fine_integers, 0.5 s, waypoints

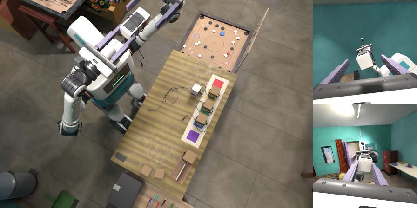R 301 55 800, 0 100 1, 97 0 -25, 48. L 301 148 802, 0 -100 -1, -100 0 0, 127. Base. Camera 719 -214 1416, -26 20 -95, 77 64 -7
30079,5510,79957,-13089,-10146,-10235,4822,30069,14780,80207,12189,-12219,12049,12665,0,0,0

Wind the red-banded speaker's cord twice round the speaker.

30054,5493,79989,-15361,-2003,-2035,3863,30063,14753,80279,12202,-12183,12012,12665,-2,6,0
